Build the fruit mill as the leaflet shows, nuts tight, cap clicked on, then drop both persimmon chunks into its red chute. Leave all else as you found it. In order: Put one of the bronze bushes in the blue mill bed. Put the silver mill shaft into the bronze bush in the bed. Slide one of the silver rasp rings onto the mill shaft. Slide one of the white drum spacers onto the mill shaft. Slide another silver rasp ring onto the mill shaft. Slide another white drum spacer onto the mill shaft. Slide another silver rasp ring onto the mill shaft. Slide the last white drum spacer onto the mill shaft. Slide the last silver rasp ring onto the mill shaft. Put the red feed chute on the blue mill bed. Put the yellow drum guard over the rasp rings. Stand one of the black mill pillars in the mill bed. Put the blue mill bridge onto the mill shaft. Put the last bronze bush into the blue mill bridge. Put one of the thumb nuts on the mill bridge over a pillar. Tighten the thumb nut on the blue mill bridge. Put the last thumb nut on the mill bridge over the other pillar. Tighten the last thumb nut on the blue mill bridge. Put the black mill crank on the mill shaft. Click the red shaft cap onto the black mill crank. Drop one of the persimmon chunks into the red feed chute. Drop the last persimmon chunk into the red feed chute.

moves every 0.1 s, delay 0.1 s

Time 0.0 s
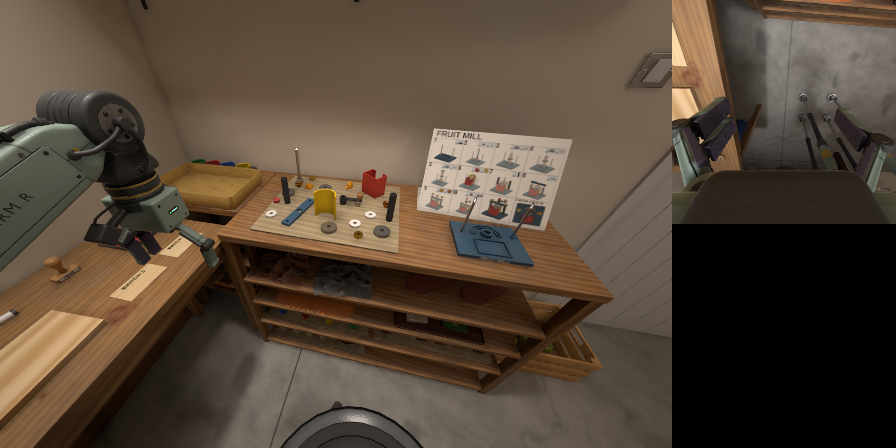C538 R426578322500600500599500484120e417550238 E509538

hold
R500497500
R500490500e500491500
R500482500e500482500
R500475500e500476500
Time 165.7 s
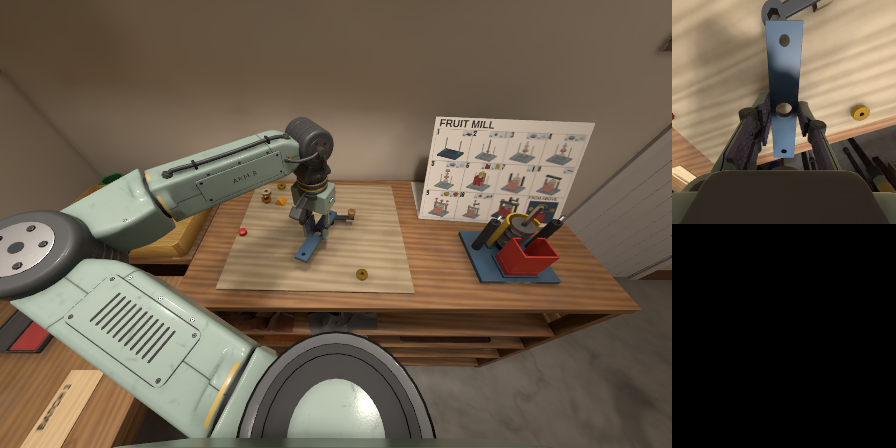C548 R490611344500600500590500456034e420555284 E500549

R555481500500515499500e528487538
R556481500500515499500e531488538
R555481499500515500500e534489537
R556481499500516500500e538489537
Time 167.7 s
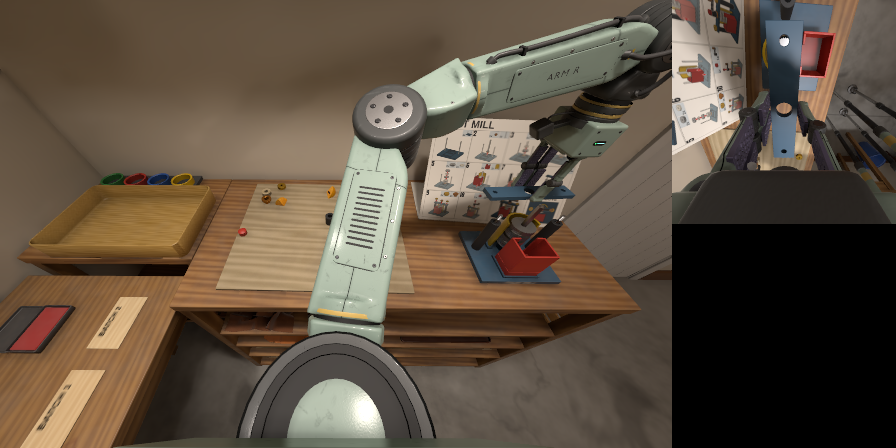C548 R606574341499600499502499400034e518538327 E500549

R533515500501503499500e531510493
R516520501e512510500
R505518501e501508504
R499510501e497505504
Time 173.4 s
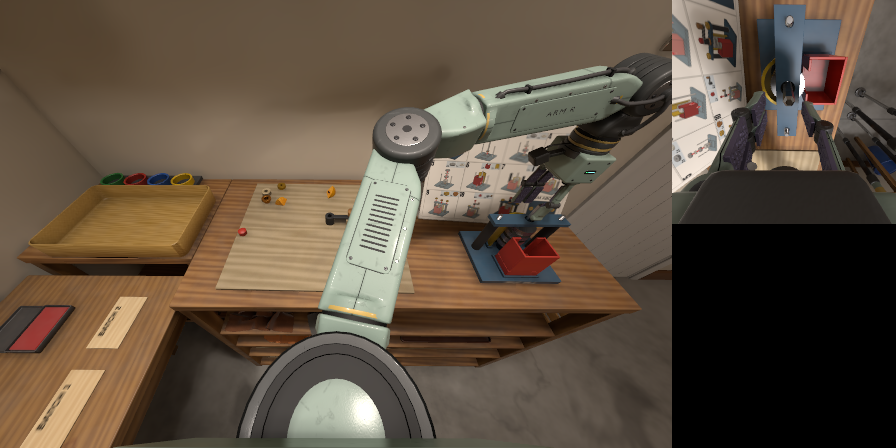C548 R611587343500600501499501400046e524545328 E500549

R444499516499479500500e446495506
R444504516499478501500e447497503
R445508516499477501500e448498500
R444510515500477501500e448498497
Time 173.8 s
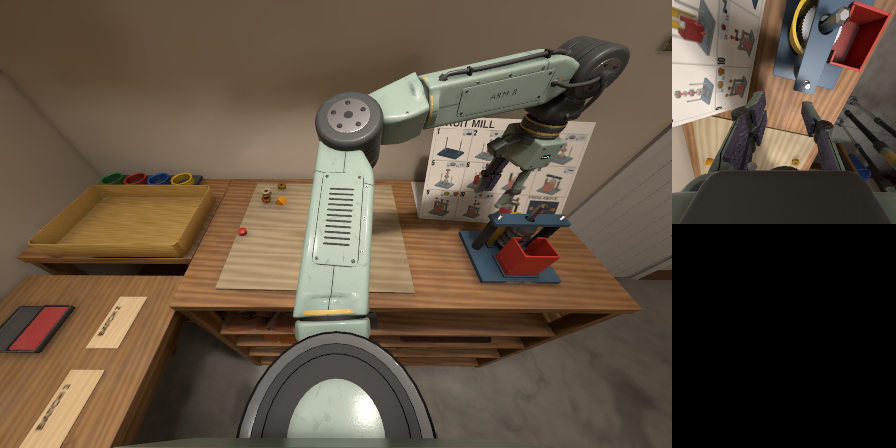C548 R589585350500600501526501403046e502541330 E500549

R445510515500477500500e450501495
R445510515499477500500e452503493
R445511516499477500500e454502490
R445511516499478501500e456501487
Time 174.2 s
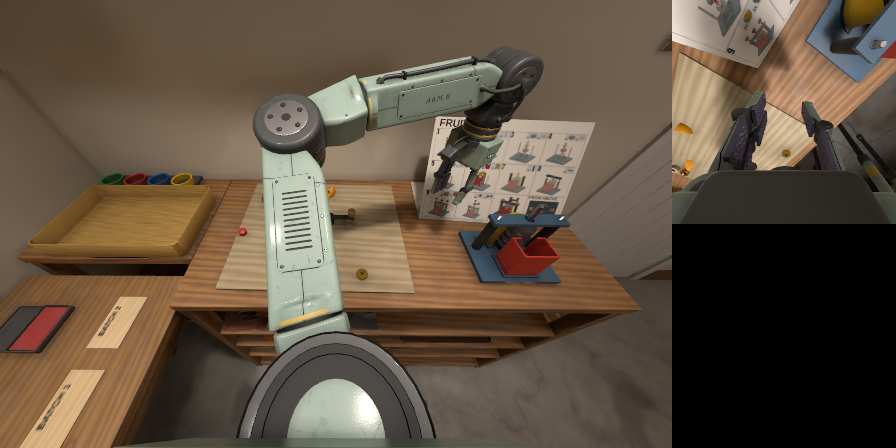C548 R566589356500600501556500417046e481542328 E500549

R445511515499478501500e458502485
R445511515500478500500e459502483
R446510515500478500500e463502483
R445510516500477501500e465503482
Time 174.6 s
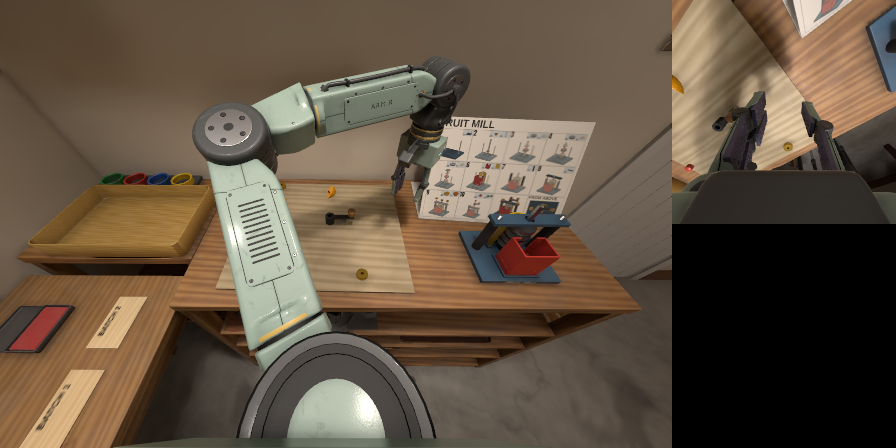C548 R544594362500600500579500439046e463542322 E500549

R446510515499478501500e468503481
R446511515500478500500e471503481
R446510516500478500500e473503481
R446510515500478500500e476504482
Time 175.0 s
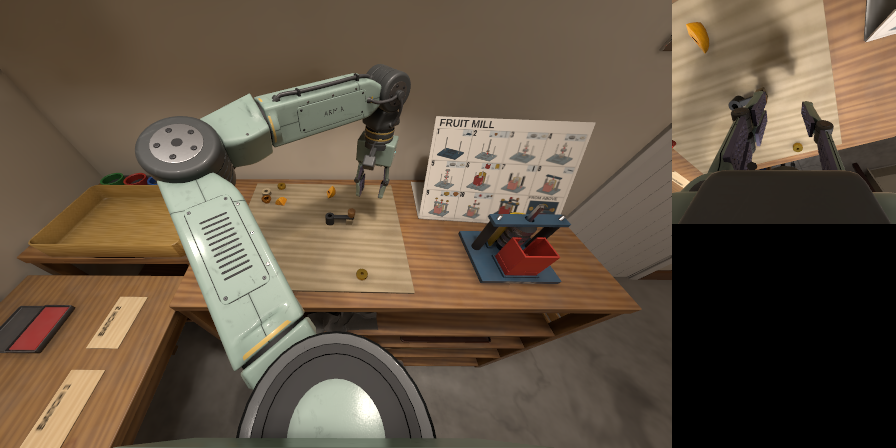C548 R521598369500600500595500468046e449544314 E500549

R445510515500478501500e478504482
R446511515500478501500e481504484
R447510515500478500500e483505485
R445511516500477500503e484506486
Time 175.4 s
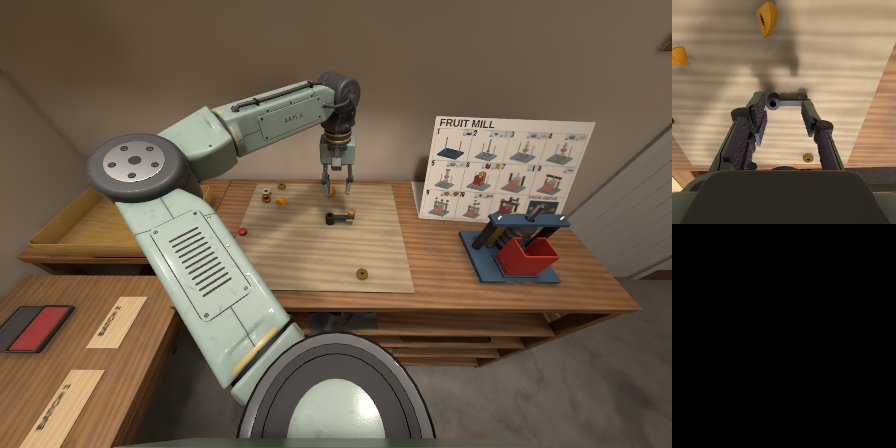C548 R498603375500600500600500499046e439546307 E500549

R446510515500478501503e487505488
R446510515500478501500e489505490
R446511515500478500500e491506492
R445512516500478500500e493508495
